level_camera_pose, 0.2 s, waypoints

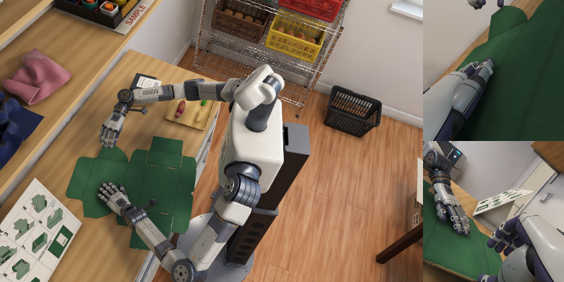R -230 1437 1023, -15 82 -56, -21 -58 -79, 40, tips 14 16 125, 21 71 126, 4 71 126, -12 72 122, -28 74 109. L -178 1560 794, -23 94 25, 62 33 -71, 29, tips 56 -104 74, 26 -143 97, 4 -154 102, -18 -144 98, -40 -123 85. Base. Camera 2366, 12 79 60, 99 -15 0
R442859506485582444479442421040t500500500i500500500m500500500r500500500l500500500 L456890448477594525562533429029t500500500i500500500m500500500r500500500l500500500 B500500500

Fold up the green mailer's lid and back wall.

R442854506486581443480441422024t504516498 L456894448483597520563526427014i501505505m500516515r501506506
